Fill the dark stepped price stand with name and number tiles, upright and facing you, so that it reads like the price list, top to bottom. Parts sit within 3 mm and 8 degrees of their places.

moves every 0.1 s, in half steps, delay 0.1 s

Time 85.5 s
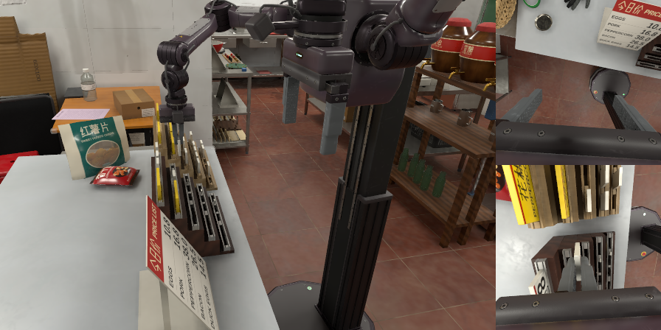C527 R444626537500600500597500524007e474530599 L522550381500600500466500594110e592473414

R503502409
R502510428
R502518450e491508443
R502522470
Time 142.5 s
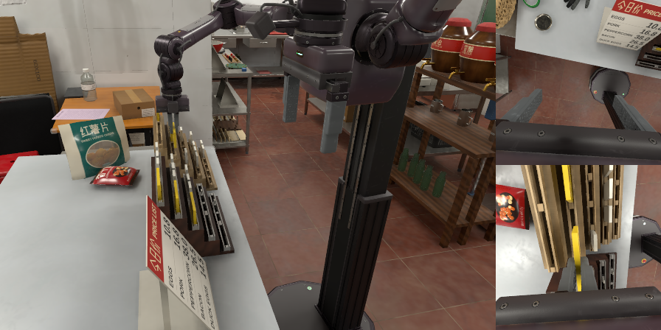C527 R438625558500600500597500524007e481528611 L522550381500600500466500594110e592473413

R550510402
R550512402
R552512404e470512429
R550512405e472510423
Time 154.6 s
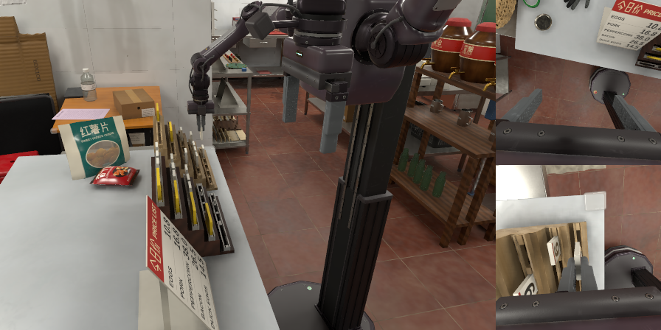C527 R452650631499600500597501524007e510532636 L522550381500600500466500594110e591473413

R516466404499500498500
R516486396
R514496395
R514500395
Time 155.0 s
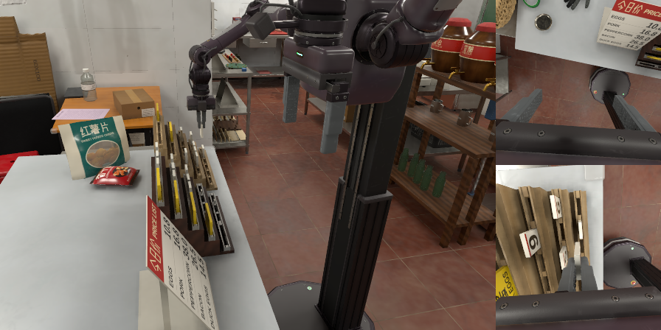C527 R454641614500600500597500524007e512531637 L522550381500600500466500594110e591473413

R517500395
R520500396e449504471
R518498397e444500465
R516496396
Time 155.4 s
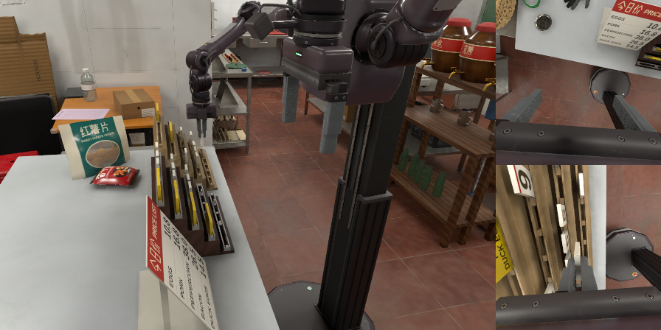C527 R458642588500600500597500524007e503532632 L522550381500600500466500594110e591473413

R516500396
R516500396
R518498397
R517498398
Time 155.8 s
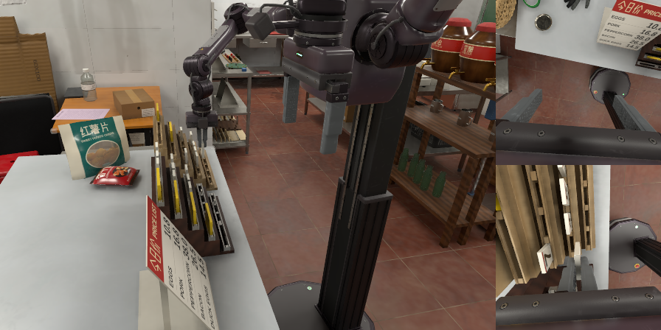C527 R461641565500600500597500524007e490534622 L522550381500600500466500594110e591473413

R517500398
R517500398e448512417
R516498396e451510409
R514498398e460512410
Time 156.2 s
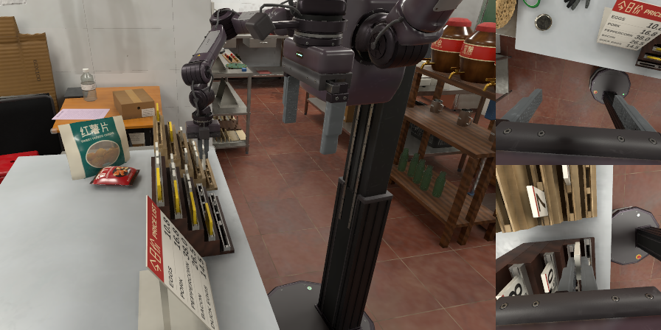C527 R465642541500600500597500524007e478538605 L522550381500600500466500594110e592473413

R517500398
R515506399
R515514405
R512528422
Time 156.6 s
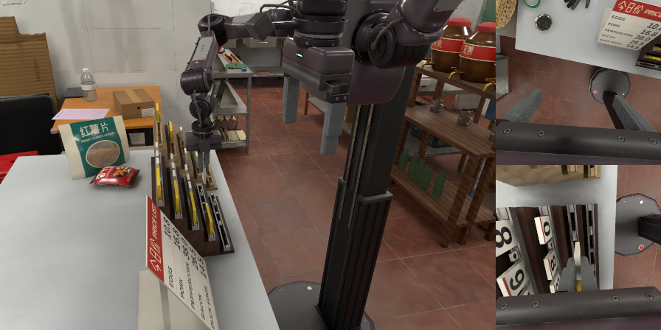C527 R468642518500600500597500524007e471541585 L522550381500600500466500594110e592473413

R511538443
R507540469
R503534488
R502524499
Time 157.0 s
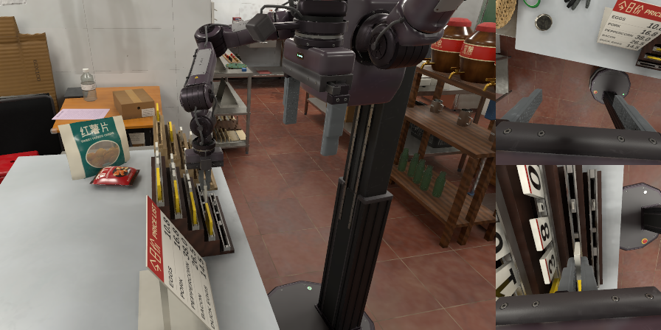C527 R470650504500600501597500524007e471548570 L522551380500600500466500594110e592473413

R501514502
R501506502
hold
hold
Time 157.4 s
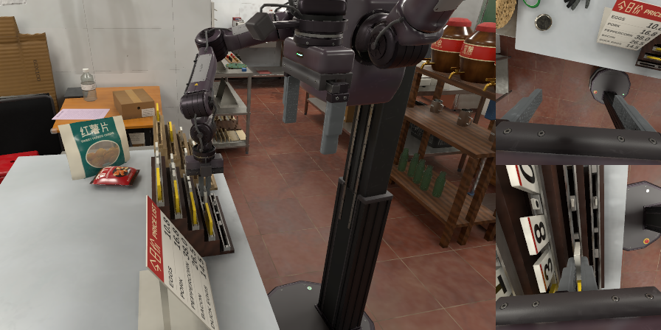C527 R470654503500600500597500524007e471550569 L522550381500600500466500594110e592473413

hold
hold
hold
R501498504
R501500507
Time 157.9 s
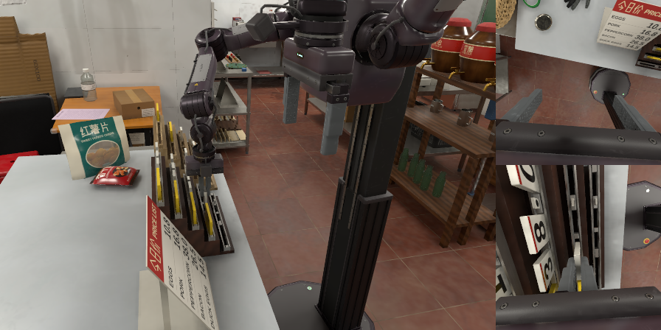C527 R470654503500600500597500524007e471550569 L522550381500600500466500594110e592473413

hold
hold
hold
R501500502
R500504503
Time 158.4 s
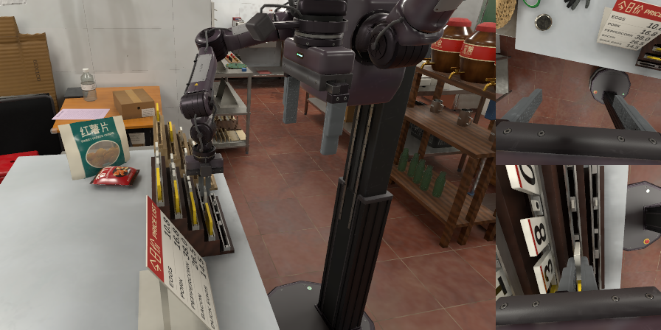C527 R470654504500600500597500524007e471550569 L522550381500600500466500594110e592473413

R500508503
R500510503
R500510503
R501510502e500500490
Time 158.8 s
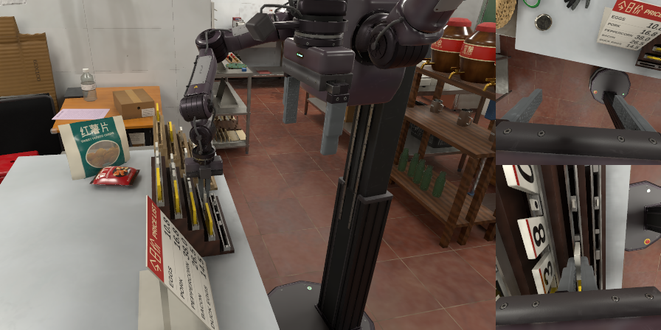C527 R469656504500600500597500524007e472551569 L522550381500600500466500594110e592473413

R502510503
R501508502
R501508502
R501510504
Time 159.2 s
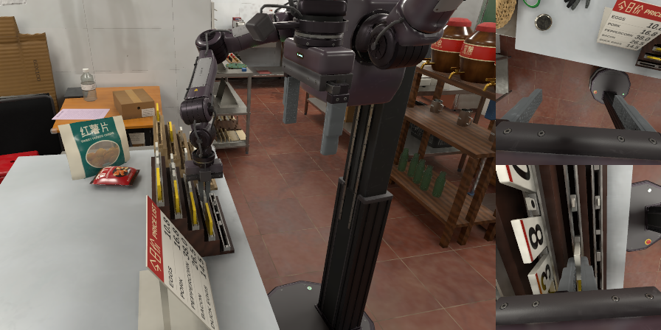C527 R469659504500600500597500524007e472551568 L522550381500600500466500594110e592473413

R501508504
hold
hold
R501500502500500500512
hold
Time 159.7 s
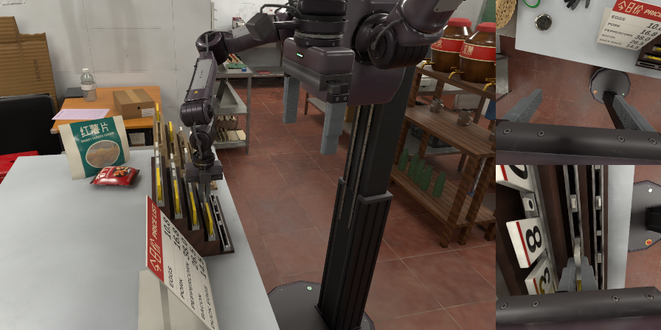C527 R469660504500600500597500524007e472552568 L522550381500600500466500594110e592473413

hold
hold
hold
R502498503
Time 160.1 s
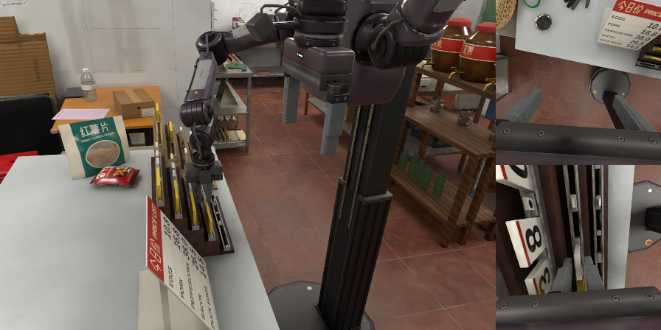C527 R469660504500600500597500524019e472552567 L522551381500600500466500594110e592473413

hold
R502490503
R501478502
R501464504
R500452510
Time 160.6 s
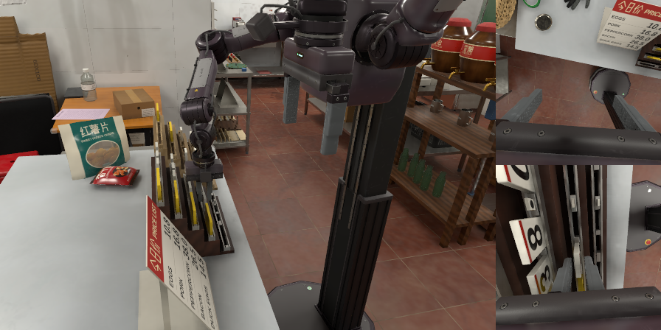C527 R469658504500600500597500524019e472551568 L522550381500600500466500594110e592473413

R495444526
R491444547
R485456572
R481474593e508472582
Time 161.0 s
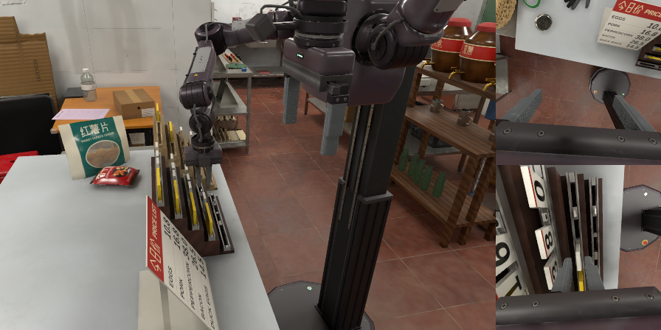C527 R468646509500600500597500524019e470545576 L522551380500600500466500594110e592473413

R480488602e515474585
R478496601e522480580
R479502600e528486577
R479502600e532488574
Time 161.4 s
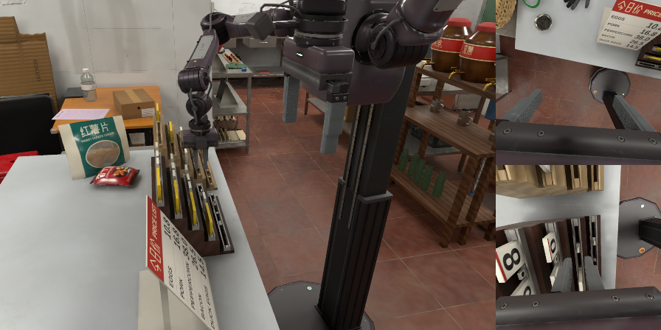C527 R463643530500600500597500524019e474540595 L522550381500600500466500594110e592473413

R480500602e537484573
R479500603e539484566
R478502601e540490558
R479502603e542490554
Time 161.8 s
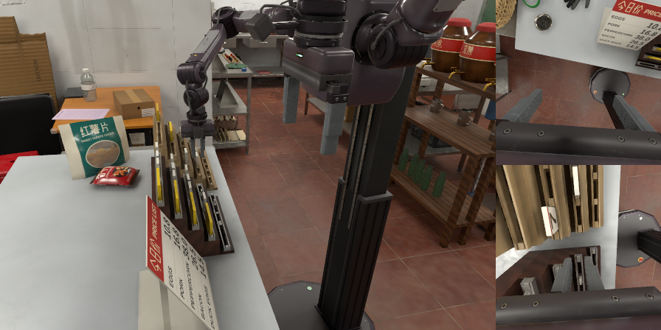C527 R458643553500600500597500524019e482536612 L522550381500600500466500594110e592473413

R479500603e543490548
R479500600e540492542
R481502599e538494536
R479500600e535492531
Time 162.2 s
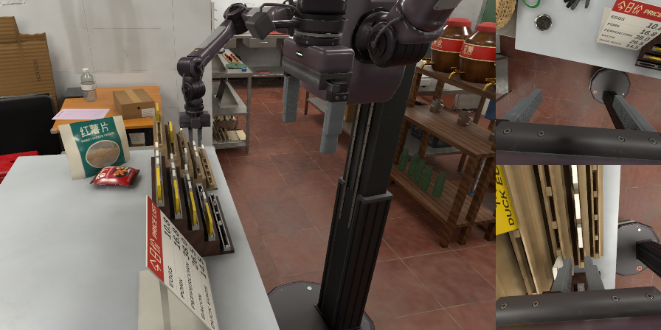C527 R453644575500600500597500524019e493534624 L522550381500600500466500594110e592472413

R479500600e528490523
R479500600
R479500600
R479500600
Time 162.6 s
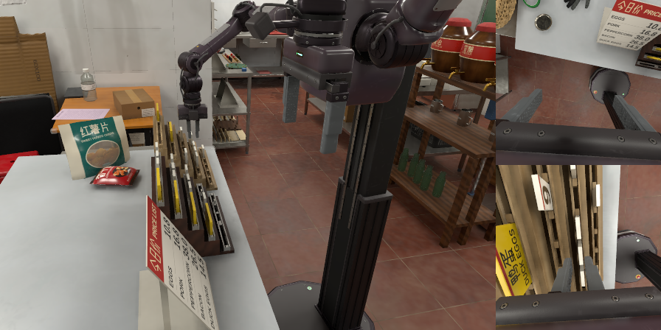C527 R448644598500600500597500524019e500532630 L522550381500600500466500594110e591473413

R479502600
R481504599
R482510588
R486516569
